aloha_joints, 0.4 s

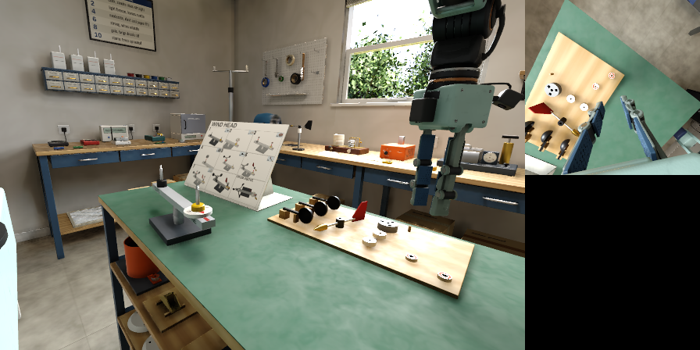R joints 31 51 28 69 -24 67 -141, 622 -160 161, -2 0 -100, -65 -76 1, 38. Torso joints 455. Base. Camera 122 -257 294, 68 70 -23, 72 -69 2
[0.534, 0.885, 0.494, 1.203, -0.413, 1.166, -2.465, 0.27, 0.455, 0.000, 0.000, 0.000]

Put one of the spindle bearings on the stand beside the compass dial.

[0.525, 1.069, 0.452, 1.057, -0.446, 1.110, -2.495, 0.27, 0.455, 0.000, 0.000, 0.000]
